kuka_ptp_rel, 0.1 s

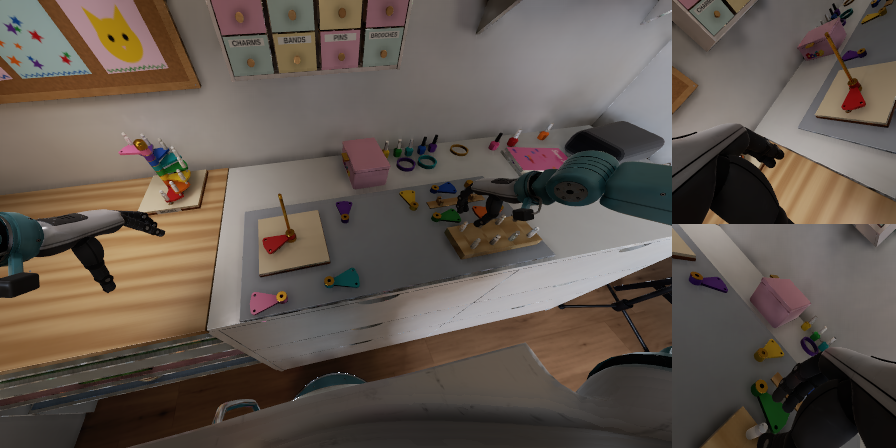R joints 38 92 -53 115 69 -36 23, 425 -427 98, -1 0 -100, 98 18 -1, 34, tips 15 23 124, 24 71 125, 6 71 125. L joints 66 84 -64 130 71 -55 25, 416 304 171, 0 0 -100, -91 42 0, 96, tips 15 12 123, 21 -106 124, 4 -106 125. Torso joints 339. Base. Head -12 52. Camera 131 -16 538, 60 -13 -79, -21 -98 0

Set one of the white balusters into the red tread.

R: GRIP(33.8)
